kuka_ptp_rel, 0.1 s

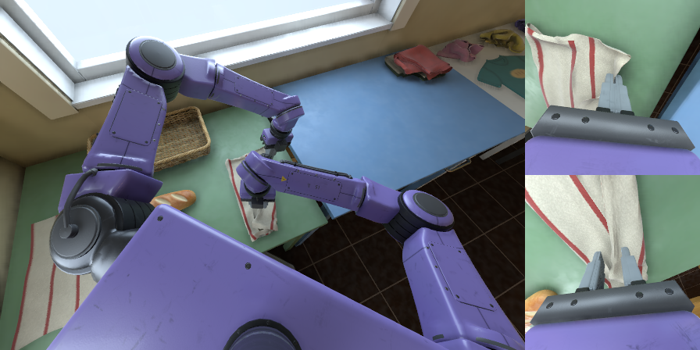R joints 69 -3 88 98 32 112 41, 297 133 831, 0 0 -100, 41 -91 0, 30. L joints 104 28 51 91 82 86 75, 485 183 816, -19 18 -97, 71 -66 -26, 2. Torso joints 728. Base. Head 26 62. Camera 108 28 1425, 42 20 -88, 43 -90 0

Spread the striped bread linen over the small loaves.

R: PTP_REL {A1 0.03, A2 0.04, A3 -0.02, A4 0.08, A5 -0.16, A6 -0.10, A7 0.16}
L: GRIP(4.7)
